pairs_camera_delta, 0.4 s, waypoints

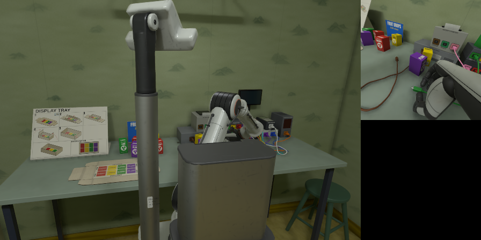R 215 223 1313, -41 90 15, -36 -31 88, 9, tips 25 45 155, 25 89 157, 8 62 105, -14 57 94, -30 55 84. Base. Camera 1391, 1 -96 -27

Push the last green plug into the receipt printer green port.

position x=+0 y=+0 z=+0 rotation rx=-0.1 ry=+0.1 rz=+0.3 grip=-6 thumb thumb_x=-1 thumb_y=+4 thumb_z=+0 index index_x=+0 index_y=-5 index_z=+0 middle middle_x=+0 middle_y=+0 middle_z=+0 ring ring_x=+0 ring_y=+0 ring_z=+0 little little_x=+0 little_y=+1 little_z=-1 | base forward=+0 left=+0 turn_left=+0.0
